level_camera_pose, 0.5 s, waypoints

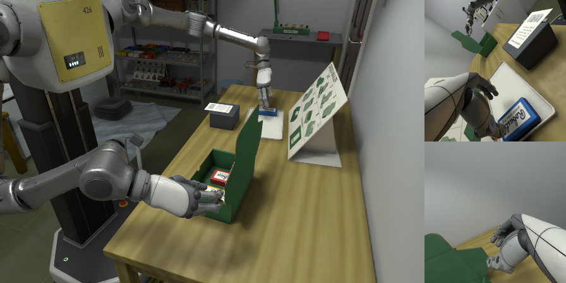R -8 446 492, 61 50 61, 71 0 -71, 30, tips 15 27 134, 25 74 136, 7 73 135, -11 44 71. L 252 565 1247, 30 95 -9, 25 1 97, 65, tips 12 -10 134, 26 -91 135, 7 -91 135, -11 -43 71. Base. Camera 1403, 0 54 84, 100 0 0
R498612373561550561571500429030t500500500i500500500m500500500r500500500 L563641562530595491525501597065t500500500i500500500m500500500r500500500 B500500500

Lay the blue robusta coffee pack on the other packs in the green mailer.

L566643567530595493524500597065
